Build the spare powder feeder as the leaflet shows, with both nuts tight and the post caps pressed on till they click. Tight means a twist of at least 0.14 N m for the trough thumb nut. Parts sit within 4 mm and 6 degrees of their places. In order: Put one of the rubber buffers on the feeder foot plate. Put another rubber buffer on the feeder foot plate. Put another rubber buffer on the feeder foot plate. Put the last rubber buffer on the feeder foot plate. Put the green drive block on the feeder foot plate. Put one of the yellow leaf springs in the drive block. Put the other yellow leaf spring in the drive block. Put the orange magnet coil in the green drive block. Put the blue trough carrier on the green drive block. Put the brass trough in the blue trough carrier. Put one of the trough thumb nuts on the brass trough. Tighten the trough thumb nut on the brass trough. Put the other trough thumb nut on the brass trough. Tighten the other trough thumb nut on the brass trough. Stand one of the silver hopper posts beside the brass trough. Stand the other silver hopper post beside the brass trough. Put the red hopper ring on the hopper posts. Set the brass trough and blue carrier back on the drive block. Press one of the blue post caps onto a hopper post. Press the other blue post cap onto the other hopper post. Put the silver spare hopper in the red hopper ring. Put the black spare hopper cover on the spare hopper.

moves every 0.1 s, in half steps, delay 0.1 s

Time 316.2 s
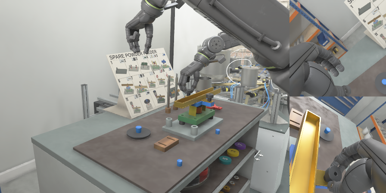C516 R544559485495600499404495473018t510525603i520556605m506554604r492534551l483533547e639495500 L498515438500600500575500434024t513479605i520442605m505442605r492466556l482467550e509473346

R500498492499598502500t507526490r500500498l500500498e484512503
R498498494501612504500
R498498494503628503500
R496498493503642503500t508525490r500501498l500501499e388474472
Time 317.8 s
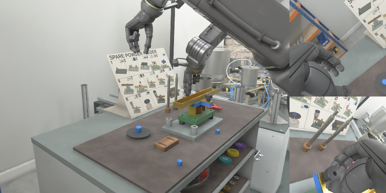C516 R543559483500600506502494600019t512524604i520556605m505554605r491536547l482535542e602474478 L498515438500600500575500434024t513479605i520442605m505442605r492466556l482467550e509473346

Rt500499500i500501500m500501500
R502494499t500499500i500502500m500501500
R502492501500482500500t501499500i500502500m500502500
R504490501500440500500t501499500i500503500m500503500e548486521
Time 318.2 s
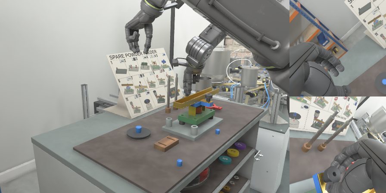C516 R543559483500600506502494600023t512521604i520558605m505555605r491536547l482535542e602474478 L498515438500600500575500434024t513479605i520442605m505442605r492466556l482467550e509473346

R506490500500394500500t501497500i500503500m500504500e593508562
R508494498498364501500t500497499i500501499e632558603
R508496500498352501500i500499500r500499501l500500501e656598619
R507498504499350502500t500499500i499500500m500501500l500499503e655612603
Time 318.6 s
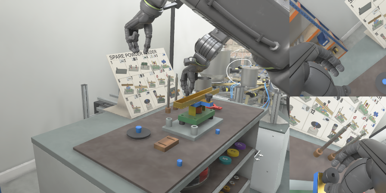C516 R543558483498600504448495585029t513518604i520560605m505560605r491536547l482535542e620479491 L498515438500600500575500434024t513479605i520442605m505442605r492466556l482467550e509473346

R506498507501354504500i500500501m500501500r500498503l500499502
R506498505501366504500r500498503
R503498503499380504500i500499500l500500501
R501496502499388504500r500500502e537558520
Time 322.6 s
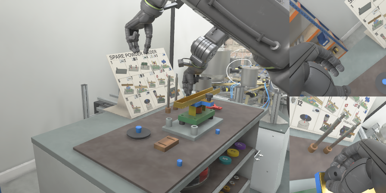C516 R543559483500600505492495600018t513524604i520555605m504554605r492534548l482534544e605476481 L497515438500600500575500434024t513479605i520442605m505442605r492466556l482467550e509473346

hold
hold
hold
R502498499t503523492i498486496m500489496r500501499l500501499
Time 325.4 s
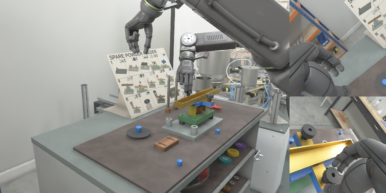C516 R544558484499600494481494402031t513518604i520561605m505561605r492534556l482533550e618510499 L498515438500600500575500434024t513479605i520442605m505442605r492466556l482467550e509473346

R504502501t500502500i500498500m501498500
R506506500t500504500i500496500m501496500
Ri500496500m500496500
R504502501500506500500t500504500i500496500m500496500
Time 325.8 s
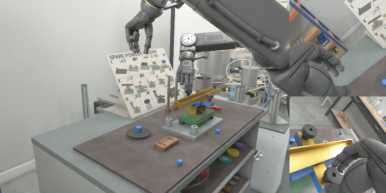C516 R544559485499600494481494402025t513520604i520558605m506558605r492534556l482533550e619510500 L498515438500600500575500434024t513479605i520442605m505442605r492466556l482467550e509473346

R504500499500536500500t500499500i500496500m500496500
R502500499500572500500i501500500m500499500e567488516
R504500499500602500500t501511497i500496498m500496498r500500499l500500499
R504498499500616500500t502522493i499491497m499491496r500500497l500500498e591464513
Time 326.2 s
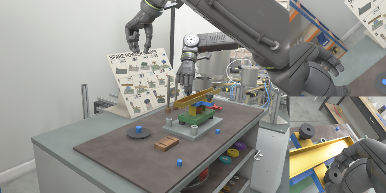C516 R544559485498600495459495409024t513520604i520556605m506556605r492534556l482533550e627509502 L498515438500600500575500434024t513479605i520442605m505442605r492466556l482467550e509473346

R503498497501620502500t503528489i498487495m499487494l501500498
R501498496501618502500t503526490i498487496m499486494l501500498e561432495
R500496494499612504500i498487496r500500498l501500498
R500496494499604504500m500485494r500500498
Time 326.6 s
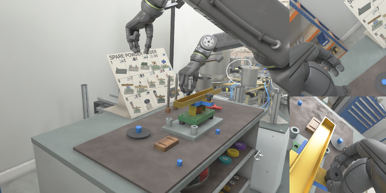C516 R544560485496600499412496454019t513524603i520554604m505556605r492534553l483533547e638499501 L498515438500600500575500434024t513479605i520442605m505442605r492466556l482467550e509473346

R500496494497582505500r500500498l500500498e500430479
R500496494497550503500t503526490m499486494r500500498l500500498
hold
Rt503523492i498490497m499488495r499500498l500501498
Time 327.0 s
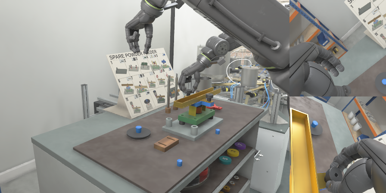C516 R544559484494600500400494495019t512523604i521554605m505556605r492534550l483533545e638490499 L498515438500600500575500434024t513479605i520442605m505442605r492466556l482467550e509473346

Rt502518494i498492498m500490496r499501498
hold
R501498498502504499500r500501499l500501499
R503498497502526499500r500501499e502514506
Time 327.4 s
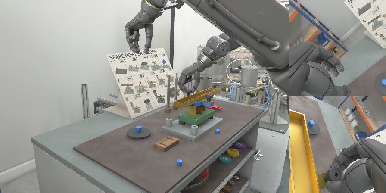C516 R544559484494600499400494496019t512523604i520554605m505556605r491534548l482534543e638490499 L498515438500600500575500434024t513479605i520442605m505442605r492466556l482467550e509473346

R503500497500550500500e499532511
R501498498501570502500
R499498498501574502500t503521493i498490497m499488496r500501499
R499496498501556502500t504523492i498489496m499487495
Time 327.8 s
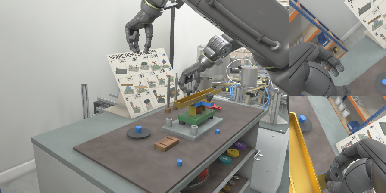C516 R544559484495600501403495522019t512523604i520554605m505556605r492535547l482535543e637493500 L498515438500600500575500434024t513479605i520442605m505442605r492466556l482467550e509473346

R499498496t504526490i498487496m499485494
Rt504523491i499489496m500487494
Rt503518495i499492498m500490496
Rt503520493i499491497
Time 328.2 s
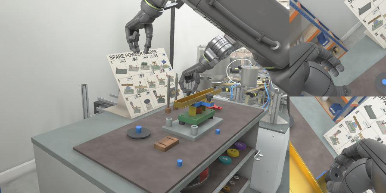C516 R544559484494600502409494540019t512523604i520554605m505556605r492536547l482535543e635494500 L498515438500600500575500434024t513479605i520442605m505442605r492466556l482467550e509473346

Rt503518494i499492497
R501498498500514500500t503520493
R501498498500538500500t504523492i498490497m500488495
R501498498500560500500t504525490i498489496m500487494
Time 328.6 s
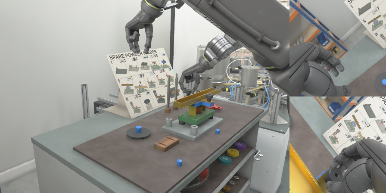C516 R544559484495600502410494543019t512523604i520554605m505556605r492536547l482535543e635494500 L498515438500600500575500434024t513479605i520442605m505442605r492466556l482467550e509473346

R501498496502574499500t504523492i498490497m500488495
R501498496502566499500t504525490i498488496m500487494
R501498496502544501500t505526490m499486494
Re477492492
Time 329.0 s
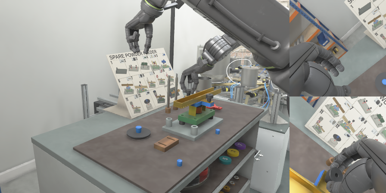C516 R544559484496600504433494574019t511523604i520554605m505556605r492536547l482535543e626493498 L498515438500600500575500434024t513479605i520442605m505442605r492466556l482467550e509473346

hold
hold
hold
R501500498499526498500e468474482
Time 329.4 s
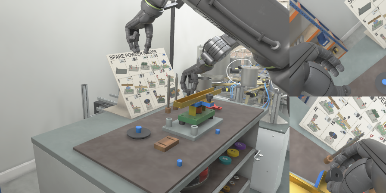C516 R544559484496600505435493576019t511523604i520554605m504556605r492536547l482535543e625492498 L498515438500600500575500434024t513479605i520442605m505442605r492466556l482467550e509473346

R501500498499550498500e441448461
R501500498499572498500e416428439
R501498498500576500500e415428429
R501498498502556499500
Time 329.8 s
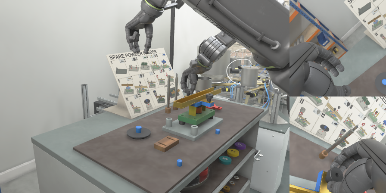C516 R543559484498600505462495592019t509524603i520554605m504556605r492536547l482535543e615483490 L498515438500600500575500434024t513479605i520442605m505442605r492466556l482467550e509473346

R503498497502532499500
R504498499t510526490m501484493
hold
hold
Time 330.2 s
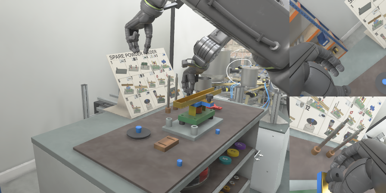C516 R544559484499600506475494597019t509524604i520553605m506557605r492536547l482535543e610479486 L498515438500600500575500434024t513479605i520442605m505442605r492466556l482467550e509473346

hold
R501500498500522500500e474484474
R501500498500540500500t511526489m498484493e456472455
R501500498500540500500
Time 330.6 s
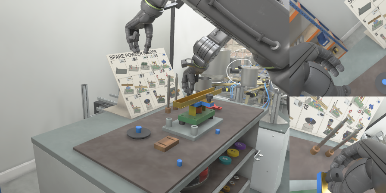C516 R544559484499600506483494598019t509524604i520553605m507557605r492536547l482535543e608477483 L498515438500600500575500434024t513479605i520442605m505442605r492466556l482467550e509473346

hold
R504498499501512502500
hold
Rt512526489i497488495
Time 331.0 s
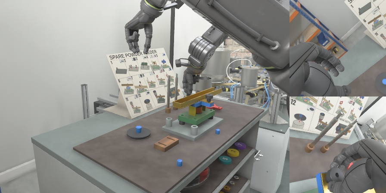C516 R543559484500600506494494600019t509524603i521554605m506557605r492536547l482535543e605476480 L498515438500600500575500434024t513479605i520442605m505442605r492466556l482467550e509473346

hold
R502500499500506500500e490496488
R502500499500514500500e481488476
R502500499500516500500
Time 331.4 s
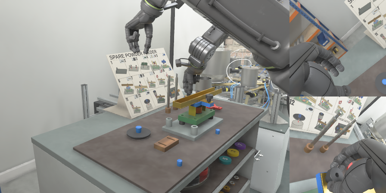C516 R544559484500600506496494600019t510524604i521554604m506557605r492536547l482535543e604475479 L498515438500600500575500434024t513479605i520442605m505442605r492466556l482467550e509473346

Rt513526489i497487496e484490480
hold
R502498499500504500500
hold
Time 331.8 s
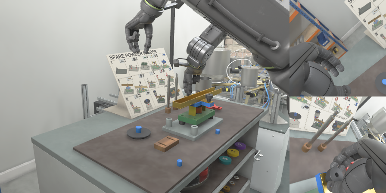C516 R544559484500600506500494600019t511524604i521554605m506557605r492536547l482535543e603473477 L498515438500600500575500434024t513479605i520442605m505442605r492466556l482467550e509473346

hold
Rt510521493i498490497m499487495
R502496499t504507498i499497499m500496498
R502494499t500499500i500501500m500501500
R502492499500494500500t500499500i500502500m500501500
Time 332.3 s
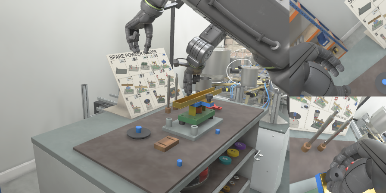C516 R543559484500600506501494600021t510522604i521554605m506558605r492536547l482535543e602473477 L498515438500600500575500434024t513479605i520442605m505442605r492466556l482467550e509473346

R504492499500454500500t501499500i500502500m500501500
R504490499500408500500t501498500i500503500m500502500e577500550
R506492498498372501500t501496500i500504500m500504500r500499501l500500501e622542596
R508494498498356501500t501496500i499504500r500498503l501498502e651594625
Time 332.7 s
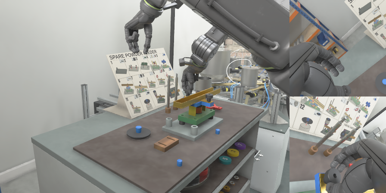C516 R543558484499600506473494596026t511520604i521557605m506560605r492536547l482535543e607472479 L497515438500600500575500434024t513479605i520442605m505442605r492466556l482467550e509473346

R507498502499350502500m500501499r500499505l500499503e657620617
R506498507501350504500r500499503e644614587
R506498507501360504500t501500500m500499500r500500502l500499505e610578549
R504496505501372504500r500500502e572548525
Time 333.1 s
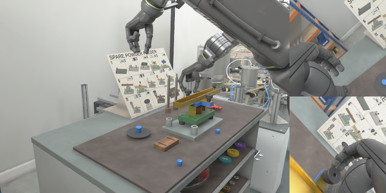C516 R544558484497600502407497536031t512517604i520561605m506562605r492534551l482533546e635490499 L498515438500600500575500434024t513479605i520442605m505442605r492466556l482467550e509473346

R501496504499382504500e543552519
R497496503498386507500r500500502e523582522
R497496503497386505500r500500502
R499496502497376503500t500500501
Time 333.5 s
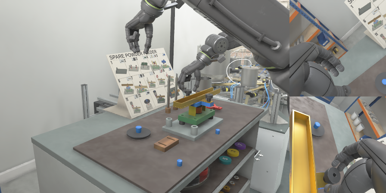C516 R544558484496600500402496479031t512517604i520561605m506561605r492534553l482532549e640496501 L498515438500600500575500434024t513479605i520442605m505442605r492466556l482467550e509473346

R498496501497364503500r500500502
R499500496494354502500e398554492
R496504495494352502500e375530478
R498504494494382502500e388506474
